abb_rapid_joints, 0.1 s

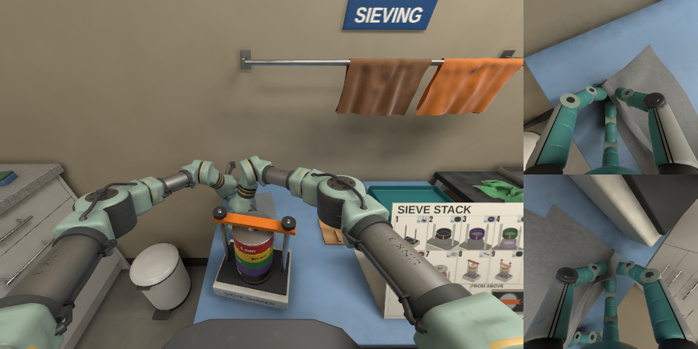R joints 82 -3 -99 48 -97 89 109, 547 92 825, -22 26 -94, 0 96 27, 13, tips 0 -16 147, 12 7 146, -12 7 146. L joints 78 22 -93 55 -95 48 -74, 726 95 829, 41 -44 -80, -8 -89 45, 15, tips 0 16 147, 13 -8 146, -13 -8 146. Torso joints 335. Base. Head 0 36. Camera 115 1 1386, 81 0 -59, 0 -100 0
T_ROB_R: MoveAbsJ [82.3,-3.5,-98.9,47.6,-96.7,89.4,109.2], vmax, fine, tool0;
T_ROB_R: g_MoveTo 13.0;
T_ROB_R: Set_thumb [0.0,-15.9,146.7];
T_ROB_R: Set_index [11.7,6.9,146.4];
T_ROB_R: Set_middle [-12.2,7.1,145.8];
T_ROB_L: MoveAbsJ [78.0,21.8,-93.3,54.8,-95.2,47.8,-74.1], vmax, fine, tool0;
T_ROB_L: g_MoveTo 14.8;
T_ROB_L: Set_thumb [0.0,16.2,146.7];
T_ROB_L: Set_index [12.7,-7.7,146.2];
T_ROB_L: Set_middle [-13.1,-7.5,145.9];
Set_torso [335.5];
Set_base [0.0,0.0,0.0];
Set_head [0.1,35.9];

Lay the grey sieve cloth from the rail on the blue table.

T_ROB_R: MoveAbsJ [82.3,-3.3,-98.4,47.7,-96.3,89.2,109.1], vmax, fine, tool0;
T_ROB_R: g_MoveTo 24.4;
T_ROB_R: Set_thumb [0.0,-20.7,146.6];
T_ROB_R: Set_index [18.0,10.7,145.9];
T_ROB_R: Set_middle [-17.5,11.0,146.2];
T_ROB_L: MoveAbsJ [78.4,22.3,-93.3,55.4,-95.2,48.2,-74.0], vmax, fine, tool0;
T_ROB_L: g_MoveTo 25.6;
T_ROB_L: Set_thumb [0.0,21.8,146.6];
T_ROB_L: Set_index [18.0,-10.4,147.0];
T_ROB_L: Set_middle [-19.1,-10.5,146.4];
Set_base [0.0,0.1,0.0];
Set_head [0.1,35.8];
